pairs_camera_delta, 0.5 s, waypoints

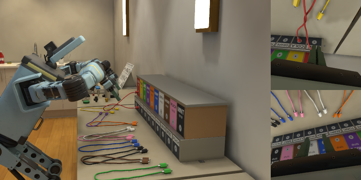R -101 46 1558, 57 78 28, -21 -19 96, 38. L -131 -13 2120, 51 84 16, 1 -19 98, 3. Base. Camera 557, -1 -98 -19

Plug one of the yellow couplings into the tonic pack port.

R: position x=+0 y=+0 z=+0 | L: position x=-22 y=+116 z=+25 rotation rx=+0.0 ry=+13.7 rz=+2.9 grip=+35 | base forward=+0 left=+0 turn_left=+0.0
